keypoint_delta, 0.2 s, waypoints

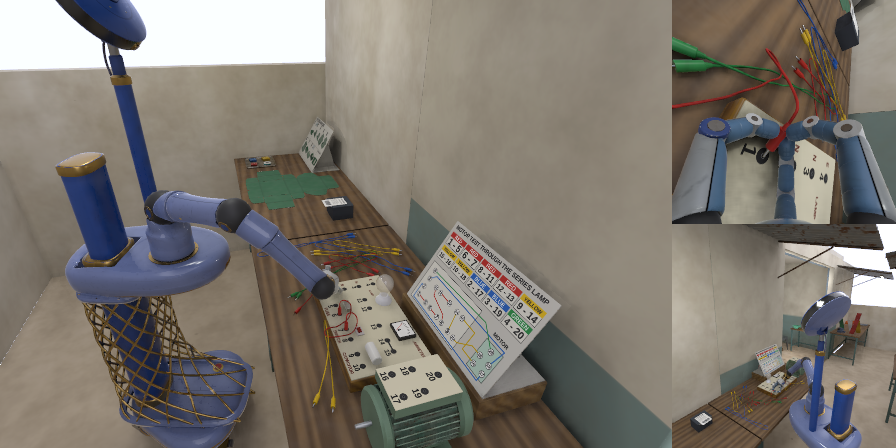R -23 842 1098, 5 57 82, 88 -41 23, 7, tips 0 -14 131, 8 7 131, -6 7 130. Base. Camera 909, 0 48 88, 100 -1 0

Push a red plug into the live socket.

R502503500506495502494501498t500514491i490489489m508490492 B500500500
